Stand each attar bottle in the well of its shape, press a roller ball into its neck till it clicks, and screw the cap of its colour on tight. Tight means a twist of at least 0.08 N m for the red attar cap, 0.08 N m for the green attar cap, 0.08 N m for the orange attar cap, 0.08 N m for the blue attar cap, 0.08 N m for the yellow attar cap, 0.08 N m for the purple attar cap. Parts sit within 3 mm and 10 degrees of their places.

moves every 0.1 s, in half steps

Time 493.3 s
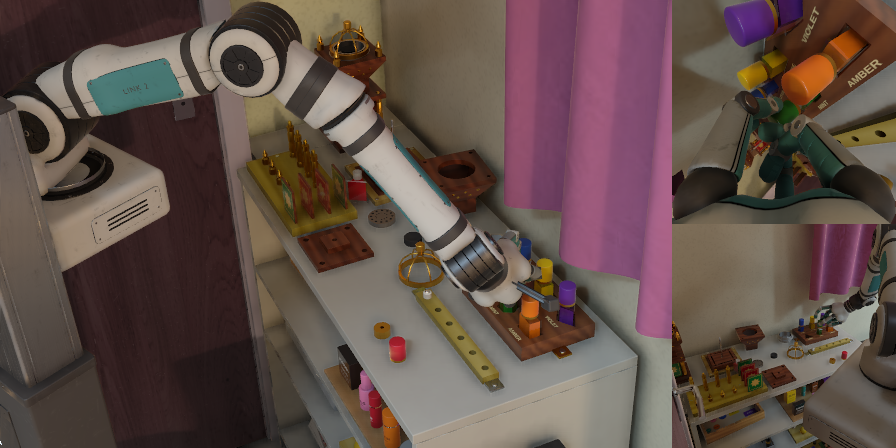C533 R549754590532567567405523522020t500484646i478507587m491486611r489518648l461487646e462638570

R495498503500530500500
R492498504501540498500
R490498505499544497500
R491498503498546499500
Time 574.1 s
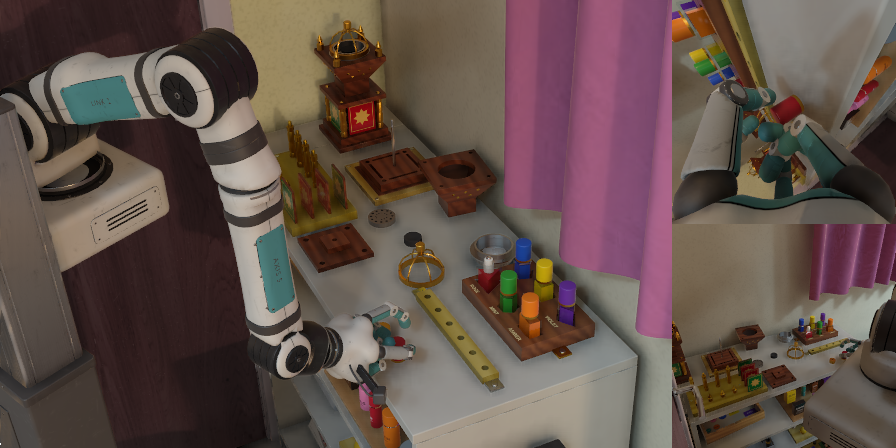C533 R501770572563553556425526560033t500472646i478507587m491486611r483523647l461487646e449636546

R499504502500500500500
hold
hold
hold
Rt500508500r503496500
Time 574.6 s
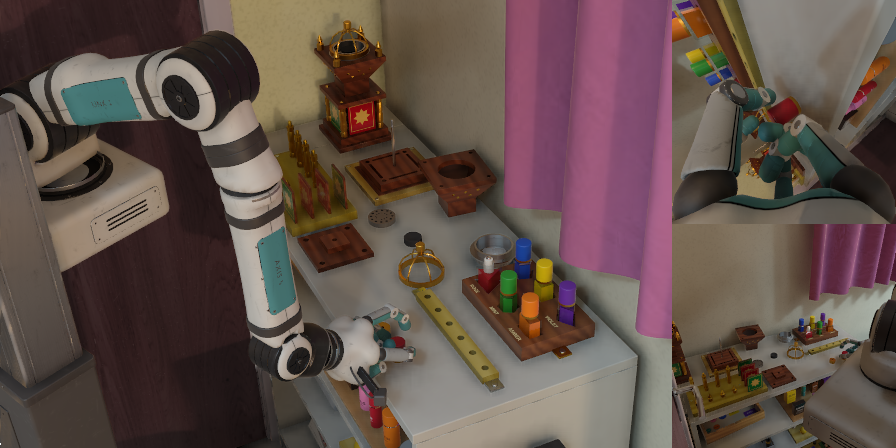C533 R501771572563553556425526560032t500472646i478507587m491486611r483523647l461487646e450637546

hold
Rr503496500
Rr503496500
hold
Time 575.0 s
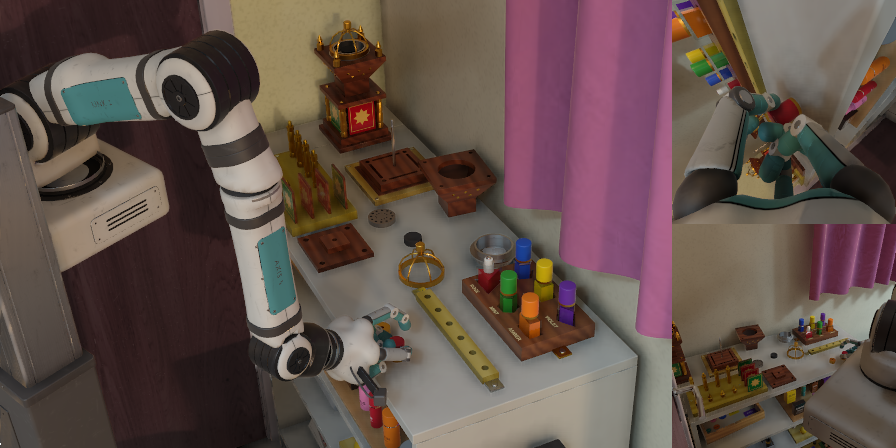C533 R501771572563553556425526560024t500479646i478507587m491486611r487518647l461487646e450637546

hold
hold
Rt500502500r502498499
Rt500503499r503497498
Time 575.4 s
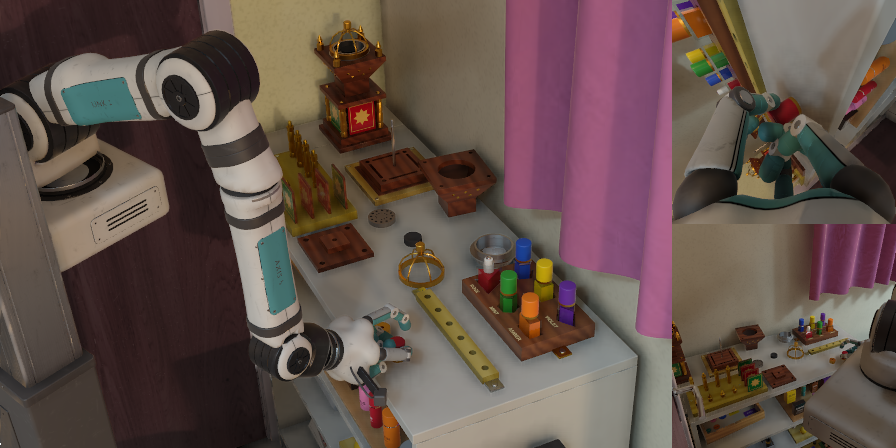C533 R501771572563553556425526560023t500479647i478507587m491486611r488517647l461487646e450637546

Rt500505498
Rt500505497r503497497
Rt500506497
Rr501496498
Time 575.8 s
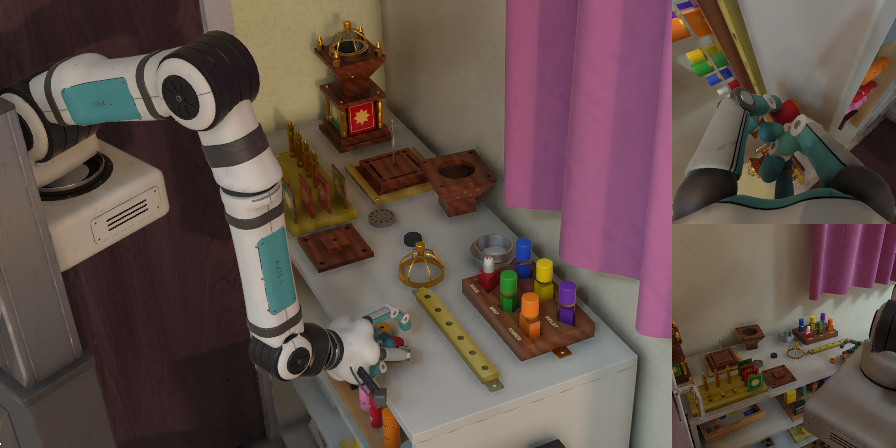C533 R501771572563553556425526560021t500482646i478507587m491486611r489518646l461487646e450637546

R497496501
R497492501
R500486500
R500482500
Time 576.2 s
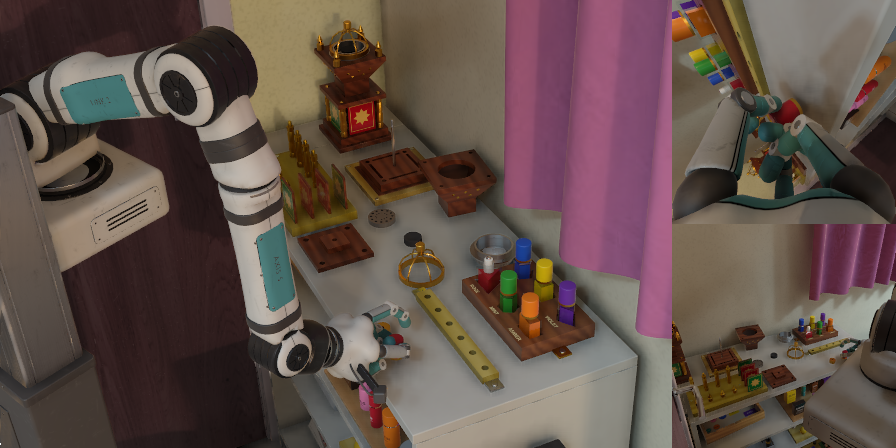C533 R501769572563553556425526560021t500482646i478507587m491486611r488518646l461487646e449636546

R499478502
R504472508
R523460520501496498500
R541452535503494497500
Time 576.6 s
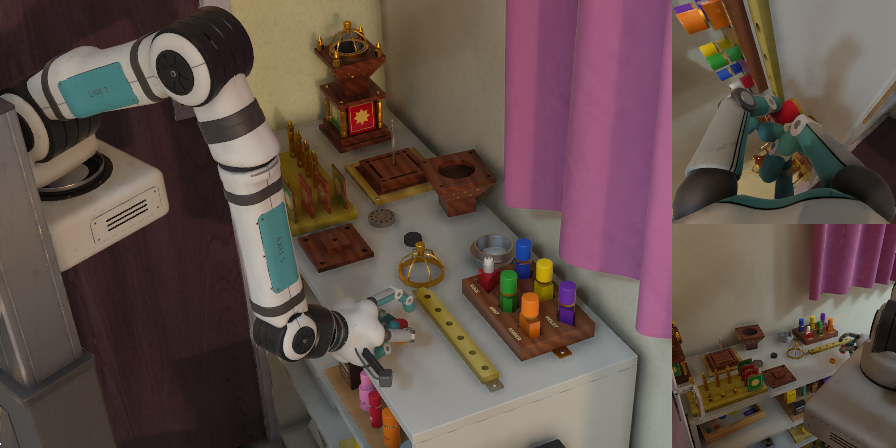C533 R505762575563552558424526559021t500482646i478507587m491486611r488518646l461487646e448630549

R558454549504492495500
R569458559504492493500
R574462563506492494500
R576466563506490494500
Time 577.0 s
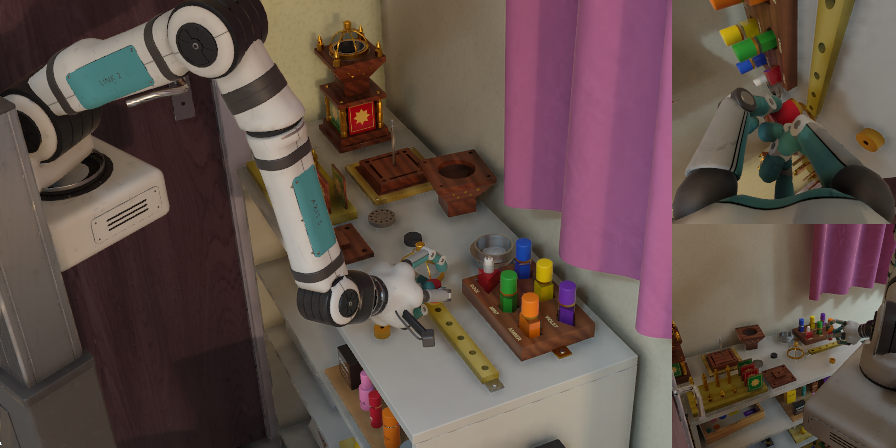C533 R520753588561548563421527555021t500482646i478507587m491486611r488518646l461487646e453627560

R575468565506490494500
R573472564504490495500
R568480561503492497500
R562490554503494499500
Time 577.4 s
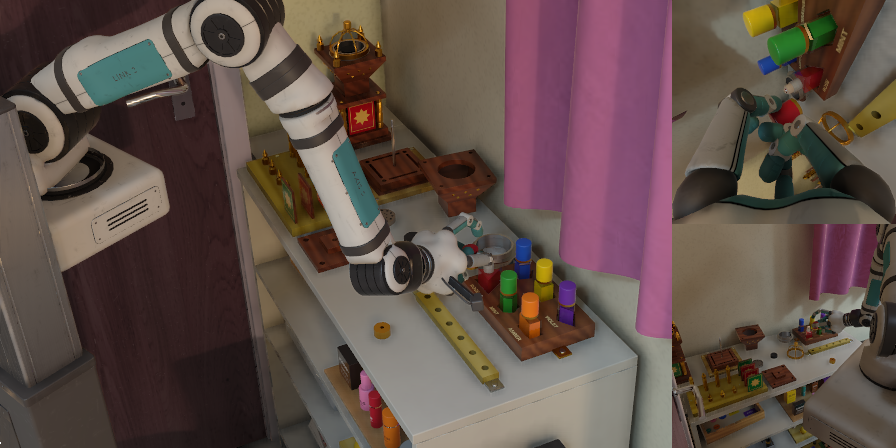C533 R536749601557544569418528551021t500482646i478507587m491486611r488518646l461487646e458628570

R544496538501496498500
R526498523
R509498511500498500500
hold
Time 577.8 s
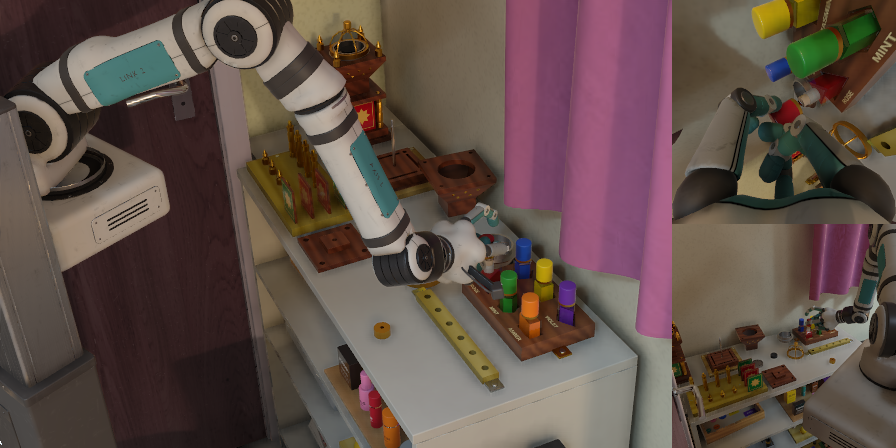C533 R541749606556544570417528549021t500482646i478507587m491486611r488518646l461487646e460631574

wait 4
R496496499
hold
hold
hold
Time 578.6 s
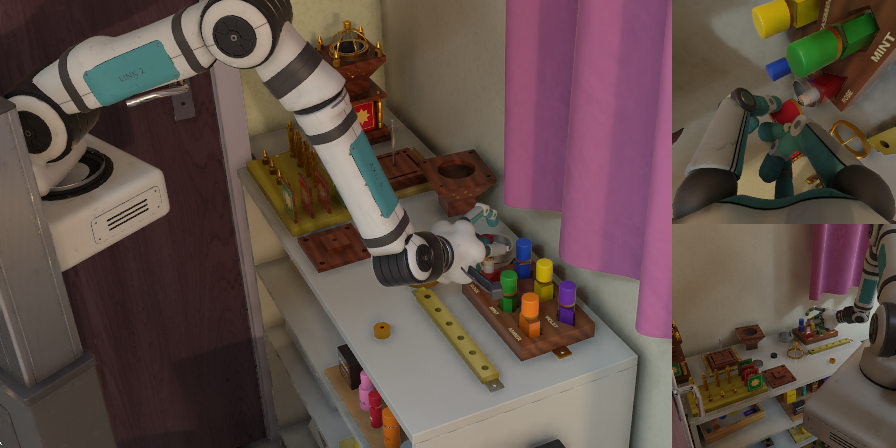C533 R541748606556544570417528549021t500482646i478507587m491486611r488518646l461487646e460631574

R498496499497500501500
R500498500494500504500
R503498503492500506500
R503500503491500508500
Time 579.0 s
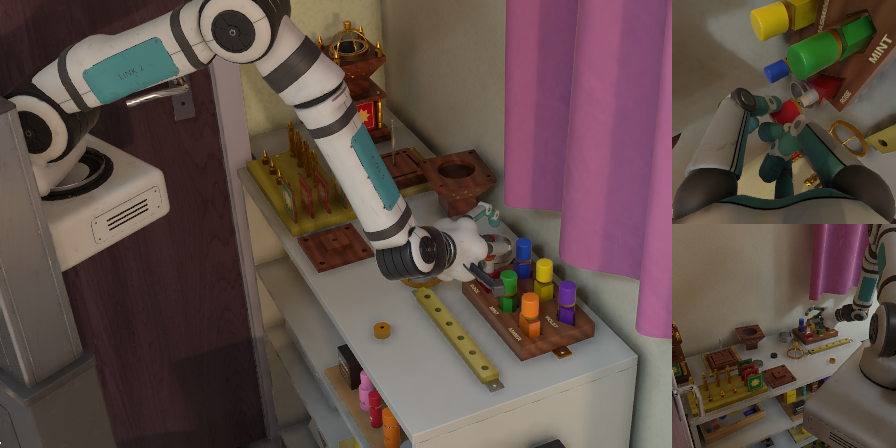C533 R542749606554549568416527548021t500482646i478507587m491486611r488518646l461487646e460629575

R501502503492500506500
R499504502
R498508499
R498512499
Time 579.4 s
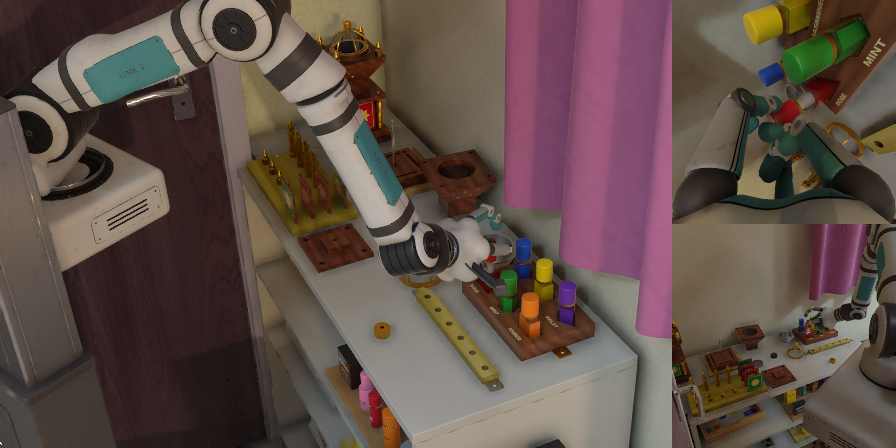C533 R542751606553552567416526547021t500482646i478507587m491486611r488518646l461487646e460629576

R498512499
R499508502
R499504502
R497502501
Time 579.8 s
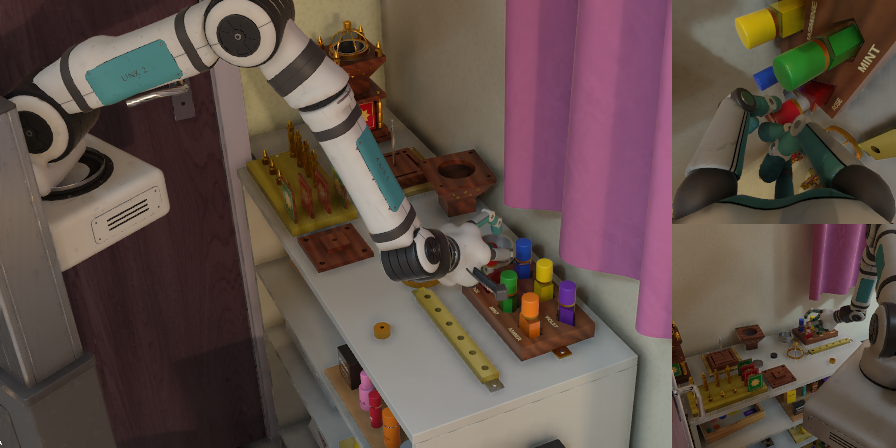C533 R543753606553552567416527547021t500482646i478507587m491486611r488518646l461487646e461631576

R494500500
hold
R496498499
R499498497
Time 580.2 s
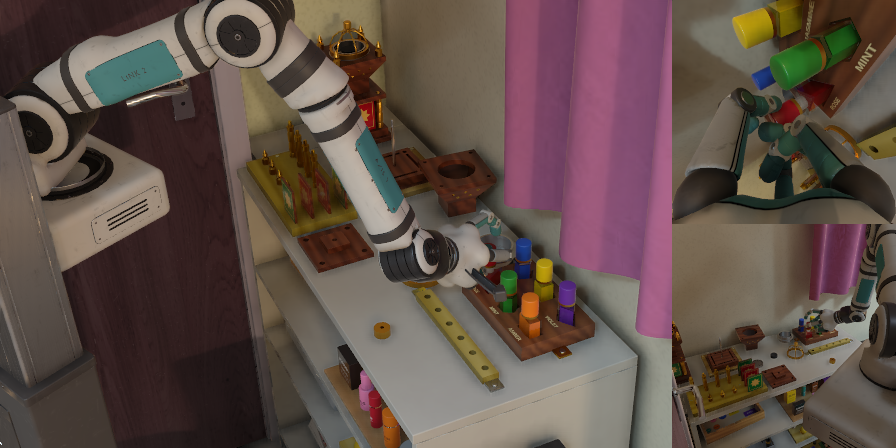C533 R542753606553552567416527547021t500482646i478507587m491486611r488518646l461487646e461631576

R499498497
R500498500
R497500501
R497502501
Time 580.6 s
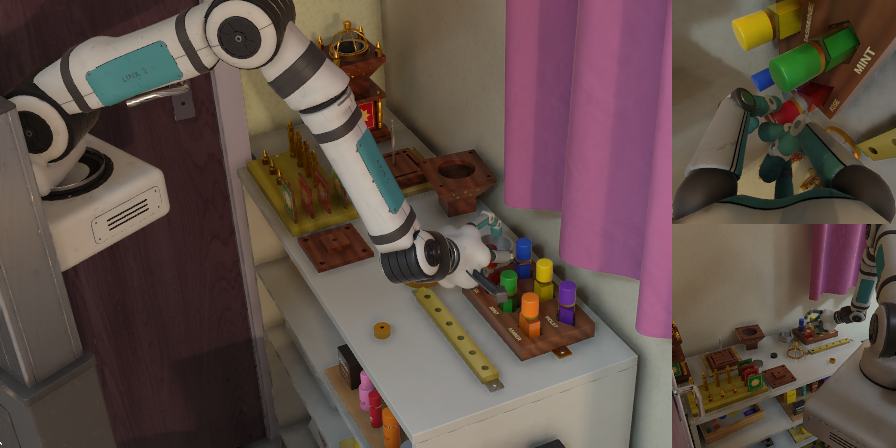C533 R542754606553552567416527547021t500482646i478507587m491486611r488518646l461487646e461632576

R496504501
hold
R497500501
hold
hold
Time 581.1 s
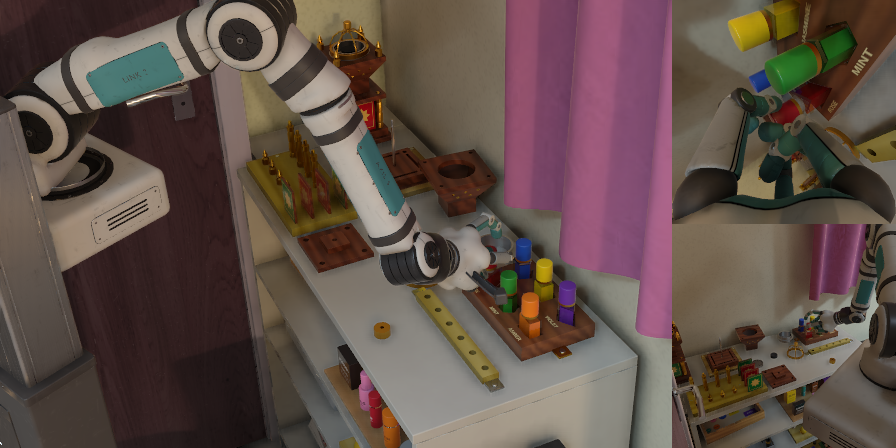C533 R542754606554552567416527547021t500482645i478507587m491486611r488518646l461487646e462632576

hold
Rt500503502r502495500
Rt500505501
Rt500506501r501495500
Rt500508499r502495500
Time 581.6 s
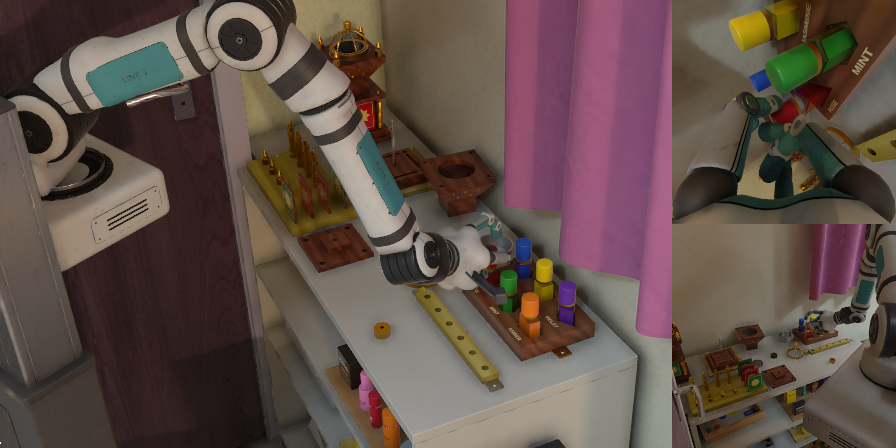C533 R542754606554552567416527547021t500483648i478507587m491486611r487518649l461487646e462632576

Rt500508497r502494499
Rt500506495r503493498
hold
hold
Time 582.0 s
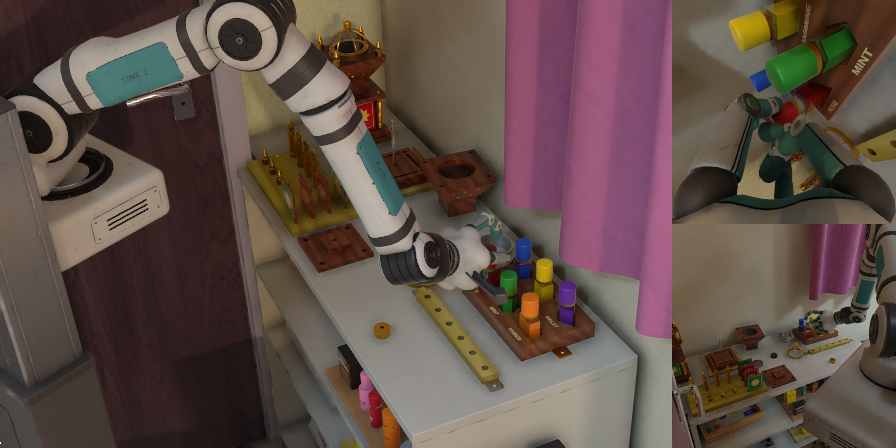C533 R542754606554552567416527547021t500485647i478507587m491486611r486519650l461487646e462632576

hold
hold
R496498501499510502500
R495498503497520503500
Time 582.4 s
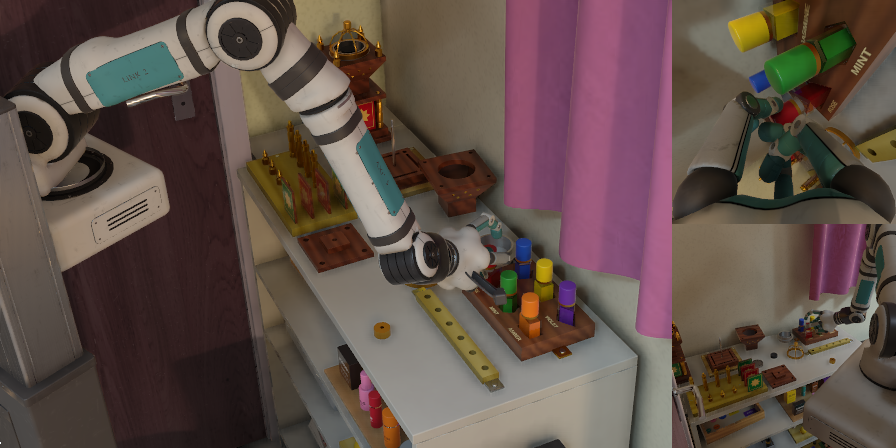C533 R542754606555552565417526549021t500485647i478507587m491486611r486519650l461487646e461632576

R494498504495530503500
R494498504494538504500
R494498504496542507500
R494498504496542507500
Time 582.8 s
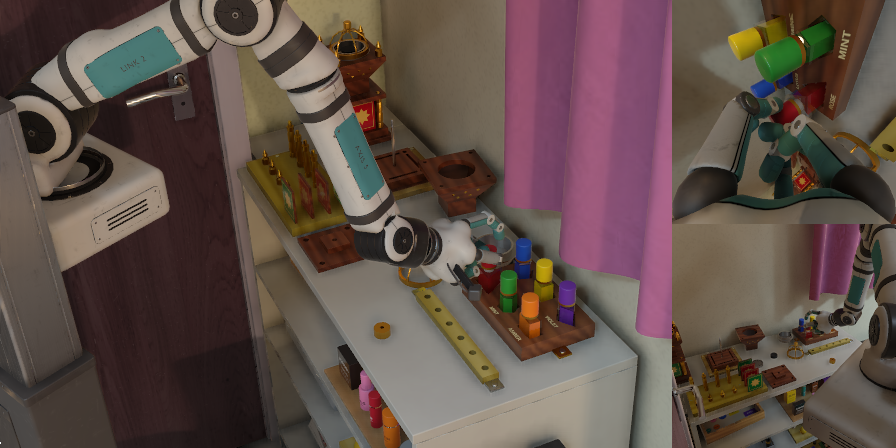C533 R542754606566556550429526566021t500485647i478507587m491486611r486519650l461487646e460625583

R494498504496542507500
R496498505496544507500
R496498505495544509500
R496498505497542509500
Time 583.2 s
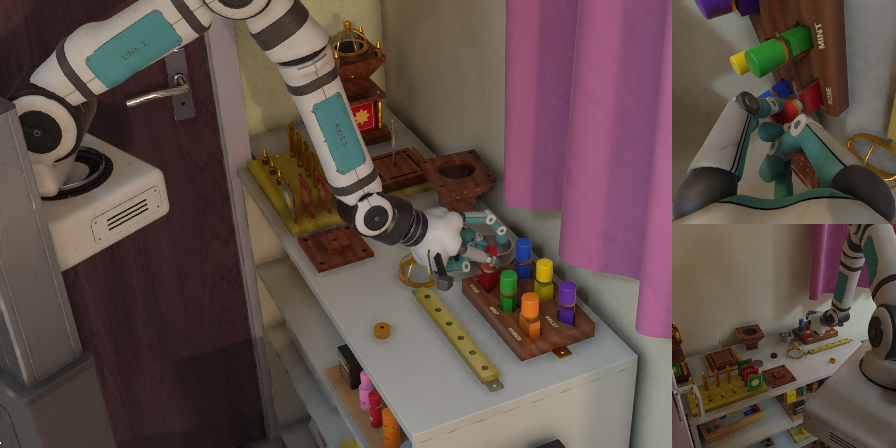C533 R541754606576562523455524586021t500485647i478507587m491486611r486519650l461487646e458621593

R498498506497542508500
R499498504497544508500
R498498506499544508500
R500498506499542508500
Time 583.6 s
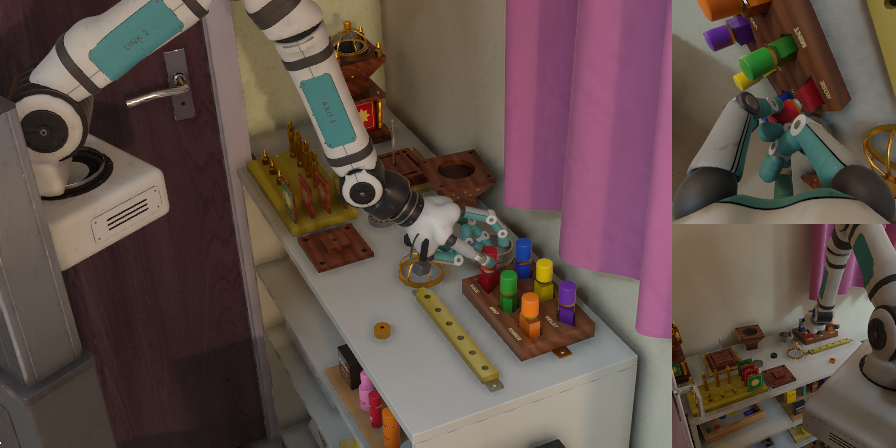C533 R541754607575566498482523596021t500485647i478507587m491486611r485519650l461487646e456618604

R501498504499540508500
R501498504502540507500
R501498504502540507500
R501498504500542506500
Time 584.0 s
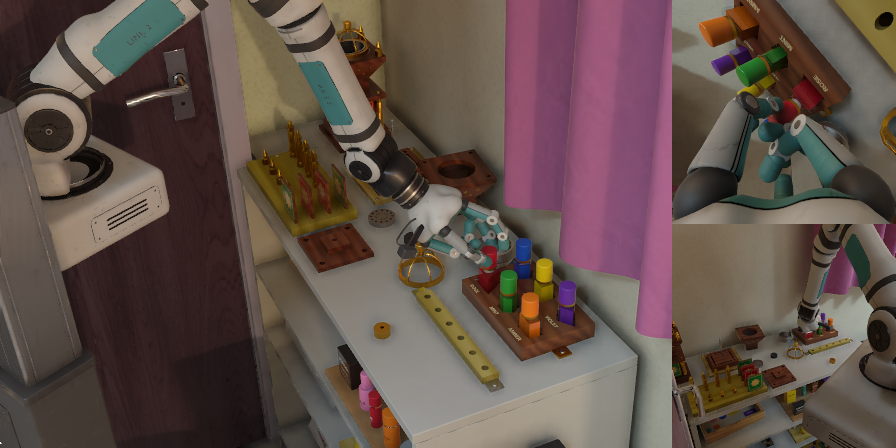C533 R541754608567571478510522597021t500485647i478507587m491486611r486519650l461487646e454619612

R501498504501542504500
R501498503501544503500
R499500502500544500500
R499500504500544500500
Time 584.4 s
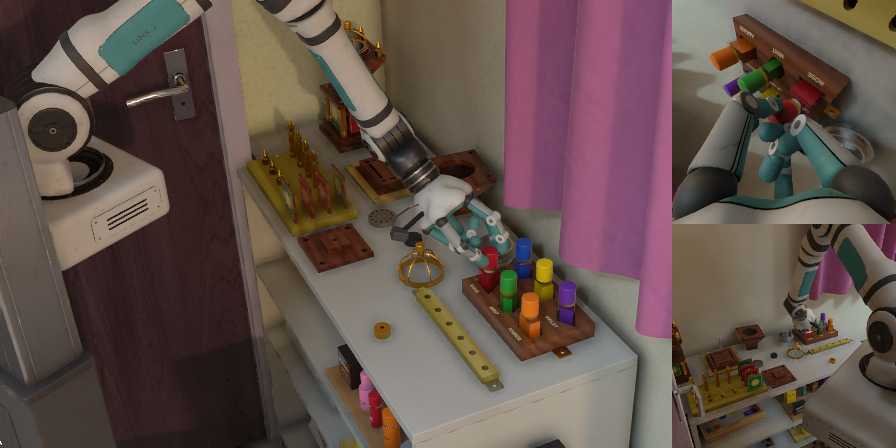C533 R541754608556572458539522590021t500485647i478507587m491486611r486519650l461487646e455622618

R501498503500544500500
R501500503500544500500
R501500503502544501500
R501498503503544503500
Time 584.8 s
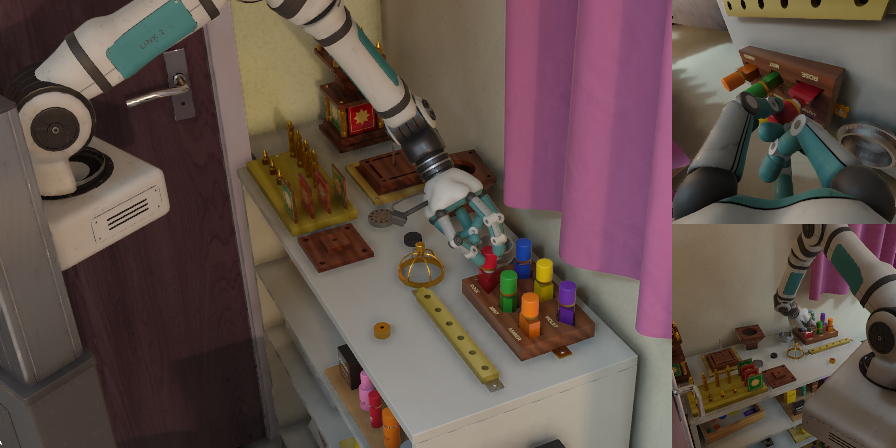C533 R541754609539572443566521572021t500485647i478507587m491486611r486519650l461487646e457629623

R502498501503544503500
R504498501506544502500
R504498501509542503500
R502498501511542504500
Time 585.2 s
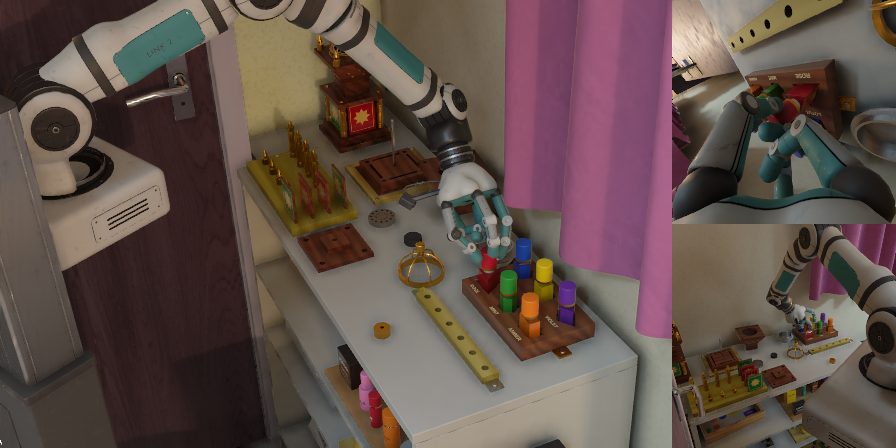C533 R541754610518576437585520549021t500485647i478507587m491486611r486519650l461487646e461636623

R503498499512542502500
R503498499515540501500
R503498499516540501500
R503498499517540499500
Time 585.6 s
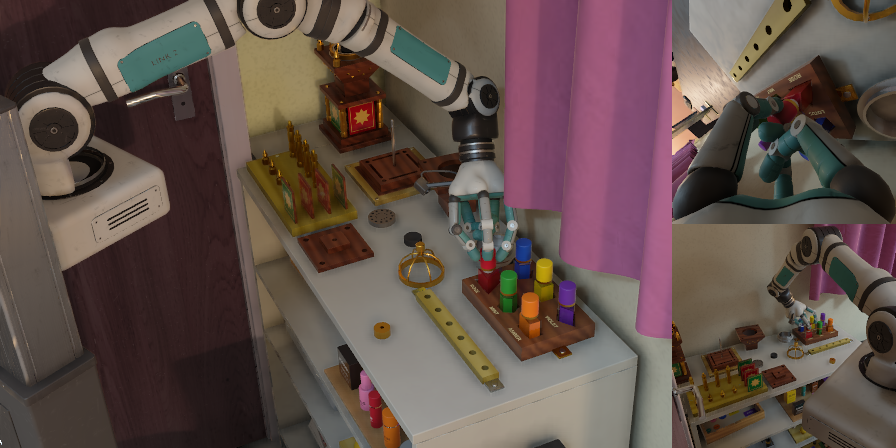C533 R542754610498582443596518522021t500485646i478507587m491486611r485519650l461487646e464643621

R503498497513534498500
R501498496509526499500
R500498500504516499500
hold
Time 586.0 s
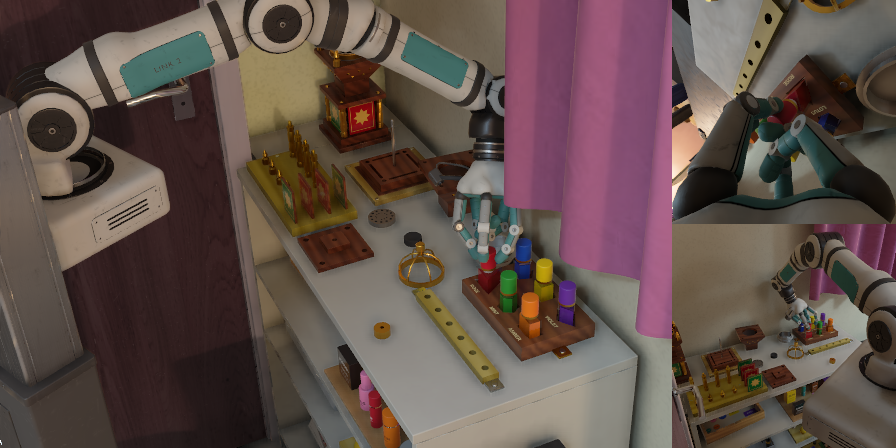C533 R542754610488586451599516504021t500485646i478507587m491486611r485519650l461487646e466646618

hold
Rt500497500r502496498
Rt500493499r498505500
Rt500493499r499505500
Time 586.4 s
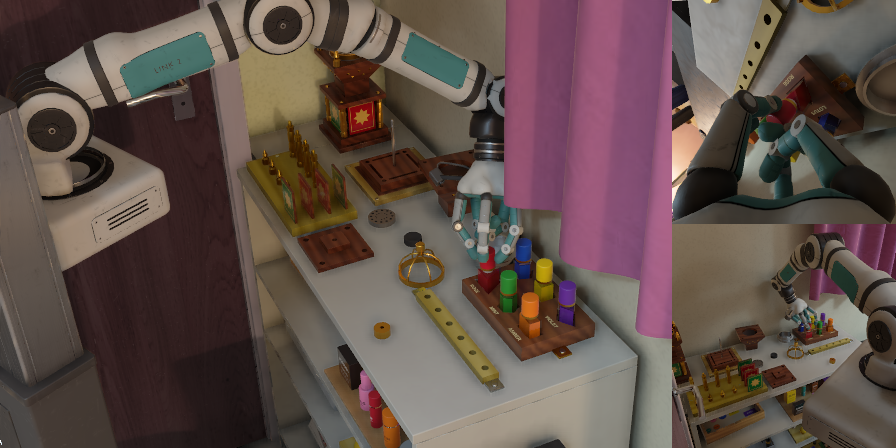C533 R542754610488586451599516503023t500481646i478507587m491486611r485519650l461487646e466647618

Rt500493499r500506499
Rt500494500r498504499
Rt500496501r498502499
Rr499499498
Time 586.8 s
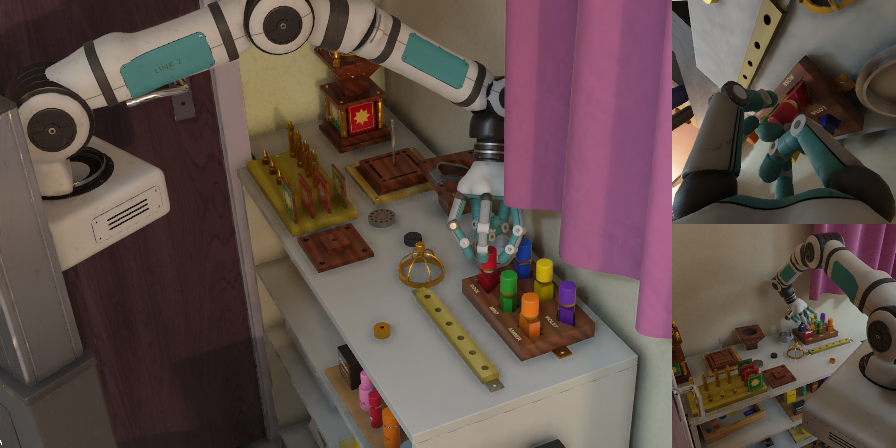C533 R542754610488586451599516503032t500474646i478507587m491486611r483524649l461487646e466647618

Rt500500501r501497498
hold
hold
R496498499500490500500
R494498498497478501500
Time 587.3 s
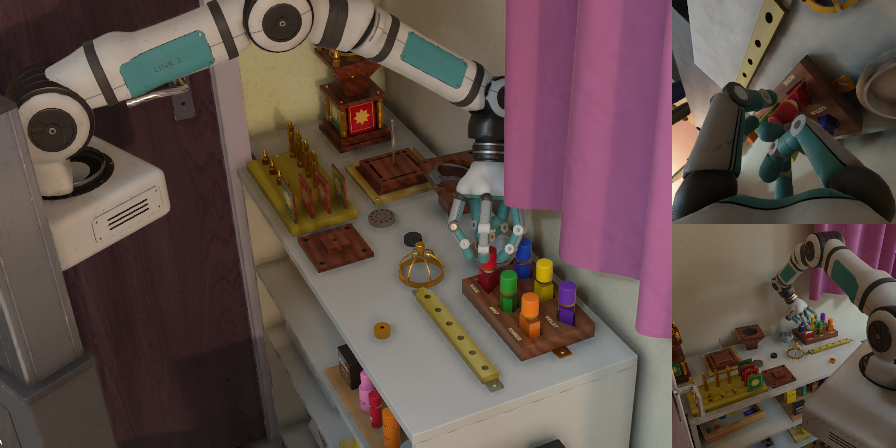C533 R542754610490586450598516509030t500474647i478507587m491486611r484522647l461487646e465646618

R494498500489464501500
R495500503483454501500
R492502504479452499500
R494500500476452496500
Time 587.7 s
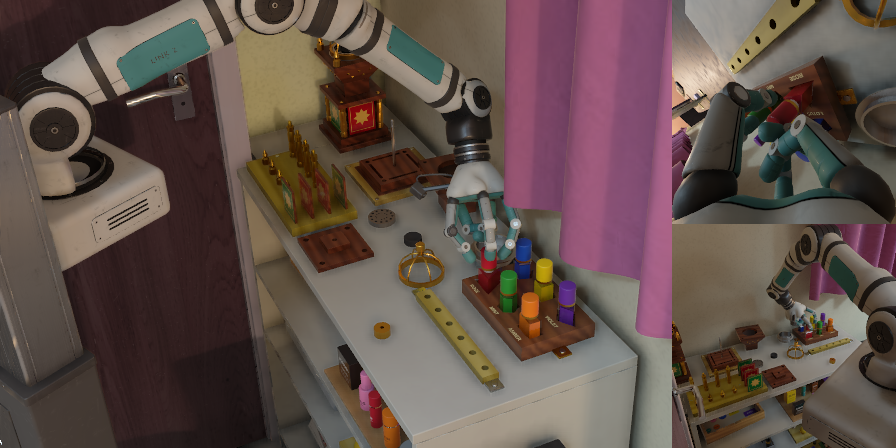C533 R542754610509578439591519538030t500474647i478507587m491486611r484522647l461487646e463640622

R492500497478452495500
R492500497483450494500
R492498497491448495500
R493498496497448497500
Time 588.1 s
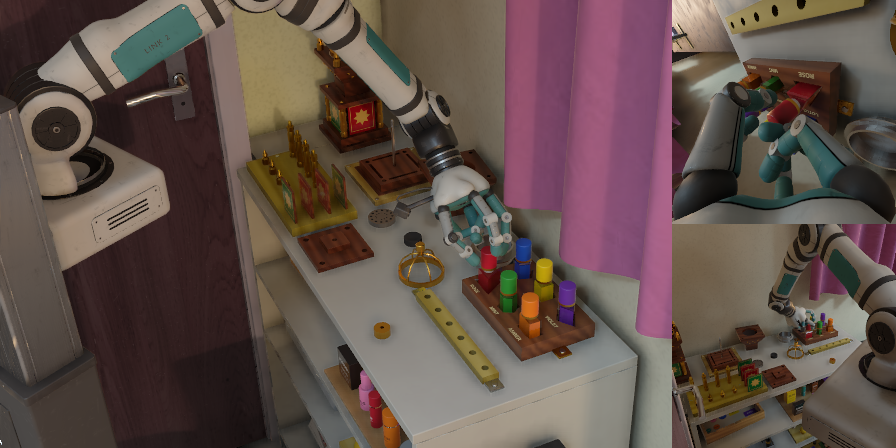C533 R541754610535571439571522567030t500474647i478507587m491486611r485522647l461487646e459633624

R492498491499448497500
R492498491500448500500
R494498492500446500500
R496498492500446500500
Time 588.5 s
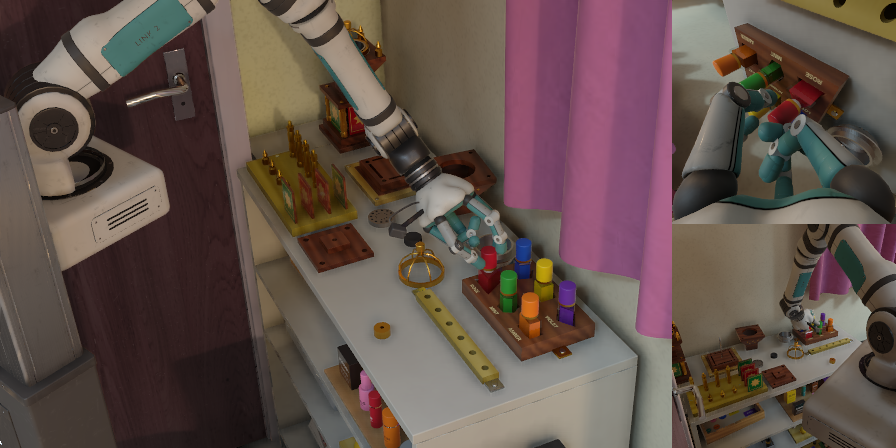C533 R541754608556571458540522589030t500474647i478507587m491486611r485522647l461487646e455624620

R494498492500450500500
R496498494500452500500
R497498495500454500500
R498498493500456500500
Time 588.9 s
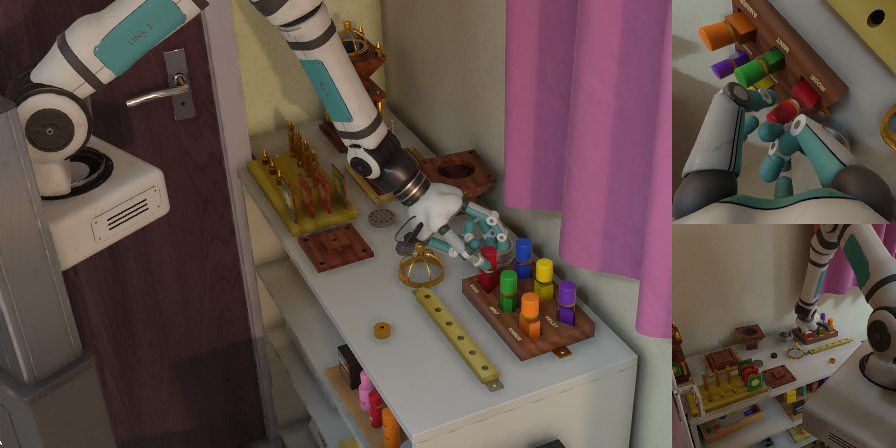C533 R540754608567571479506522597030t500474647i478507587m491486611r485522647l461487646e454619612

R498496493501458498500
R498498493503458499500
R500498494502458501500
R500498494500458500500
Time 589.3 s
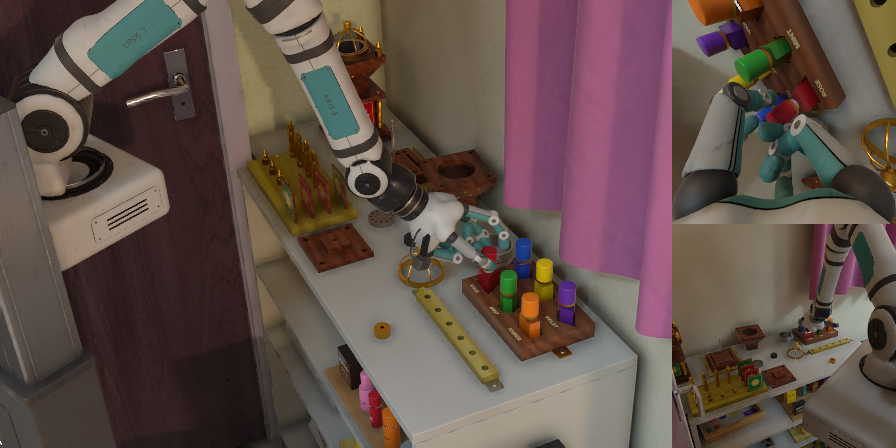C533 R541755607570571501477522595030t500474647i478507587m491486611r485522647l461487646e455617603

R502496494500458500500
R502498494500458500500
R502498494501458498500
R499498496501458498500
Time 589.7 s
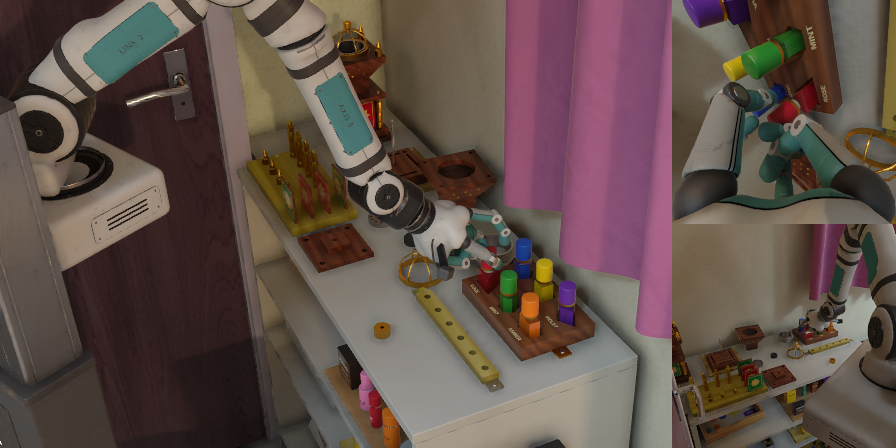C533 R541754606567571522449522583030t500474647i478507587m491486611r485522647l461487646e456618594

R499498496500456500500
R501498496500456500500
R501498496500454500500
R501498496501450498500
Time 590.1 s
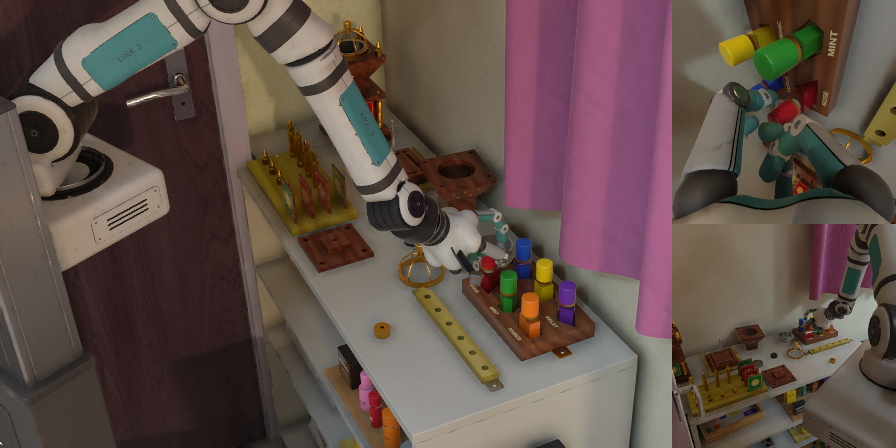C533 R542754606558571540428522566030t500474647i478507587m491486611r485522647l461487646e457620587

R502498494503448499500
R502498494503446499500
R501498496503446499500
R501500496500456500500
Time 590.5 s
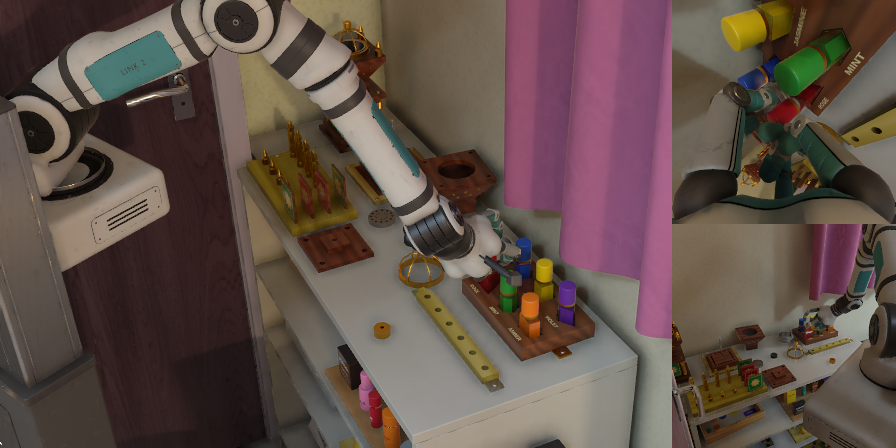C533 R542754605536570562407522530030t500474647i478507587m491486611r485522647l461487646e460628579

R501498498500468500500
R500496500500482500500
R498498499
hold
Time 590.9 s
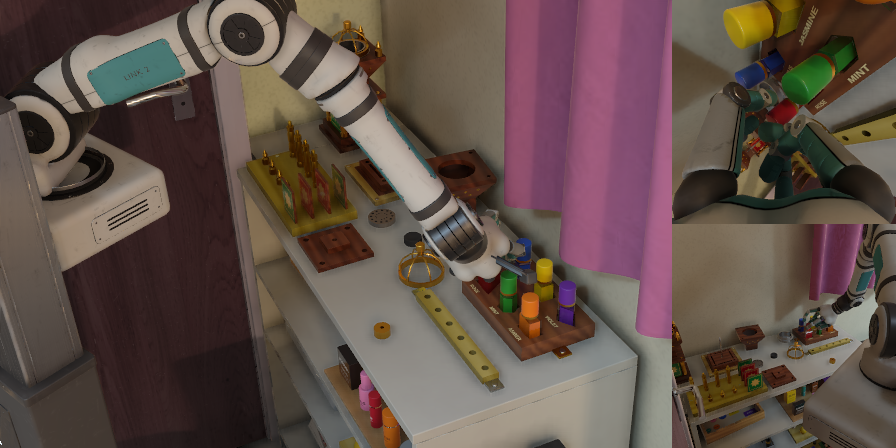C533 R542755605529570565404522519030t500474647i478507587m491486611r485522647l461487646e462631578

hold
Rt500508500r505493500
Rt500510500r506492500
hold
Rr503495499
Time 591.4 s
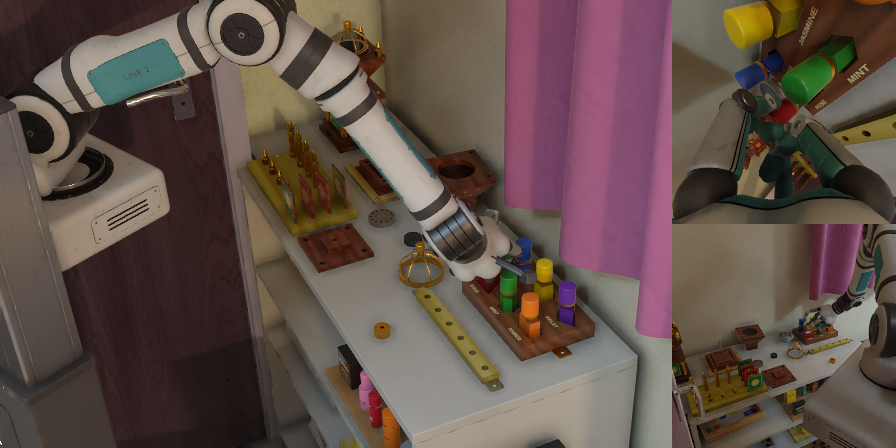C533 R543755605529570565404522519022t500481648i478507587m491486611r488517648l461487646e462631578

Rt500506498r505491497
Rt500509497r507488495
Rt500511495r508485493
Rt500513493r509483490
Rt500514491r509482489
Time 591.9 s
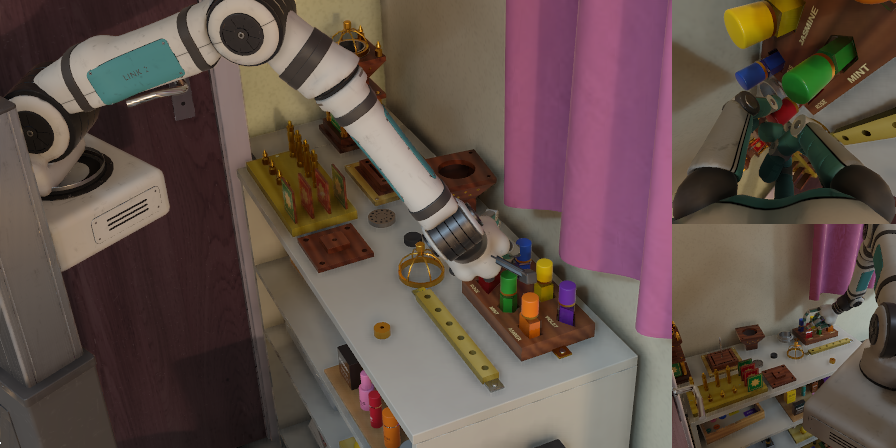C533 R542754605529570566404522519020t500483648i478507587m491486611r489516649l461487646e462631578

Rt500515489
hold
hold
R496498501500508500500
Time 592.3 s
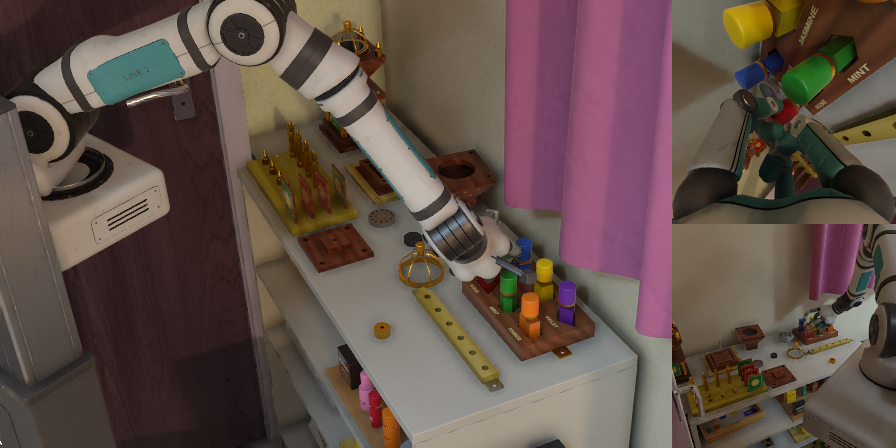C533 R543755605529570565404521520019t500485645i478507587m491486611r488518649l461487646e462632578

R496496501501520498500
R493496502499530497500
R492496504498538499500
R492496506498544499500
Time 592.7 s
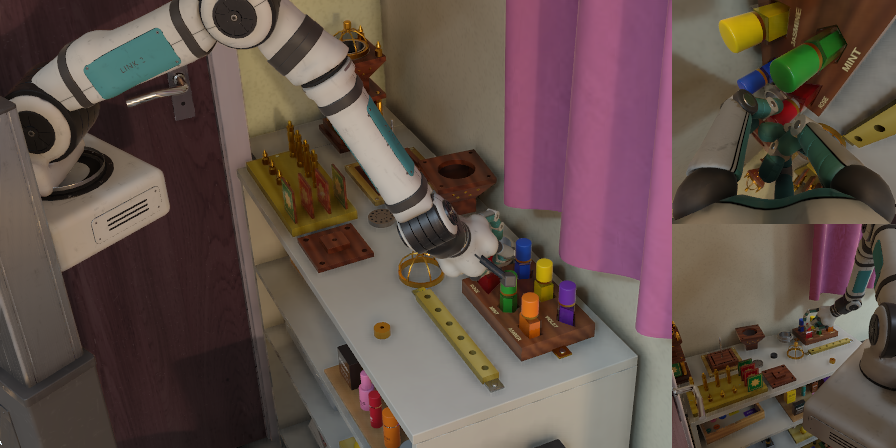C533 R542754606544570556412522542019t500485645i478507587m491486611r488518649l461487646e460626580

R492496504497544501500
R492498504497544501500
R492498504498544499500
R492498506501544498500
